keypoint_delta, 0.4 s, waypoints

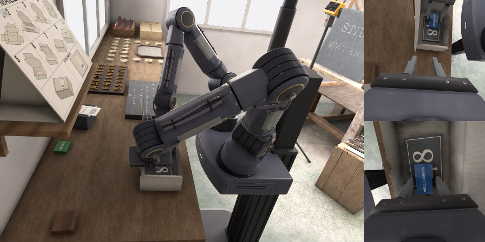R 0 690 864, 3 96 -28, -99 0 -10, 59. L -29 547 618, 0 84 54, 99 -7 10, 40. Base. Camera 1584, 6 52 85, 99 -12 0

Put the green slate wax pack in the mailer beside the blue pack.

R502433548499501504498505521 L478498497485492515485484516 B500500500
